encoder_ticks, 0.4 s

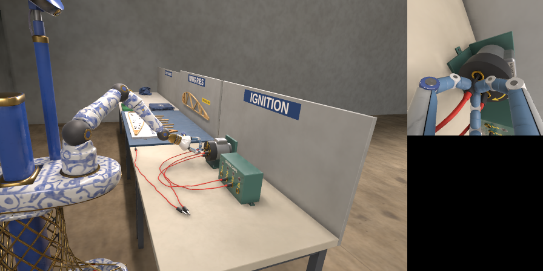R joints -58 62 -40 101 35 -27 65, 703 200 99, 91 -7 -40, 21 -76 62, 11, tips 0 -16 132, 7 4 129, -13 8 132. Torso joints 584. Base. Camera 198 -1091 625, 35 89 -30, 93 -35 7
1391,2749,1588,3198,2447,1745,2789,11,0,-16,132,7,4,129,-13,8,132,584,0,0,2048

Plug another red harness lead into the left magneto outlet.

1356,2837,1562,3203,2504,1615,2778,13,0,-17,132,8,5,129,-15,10,132,584,0,0,2048
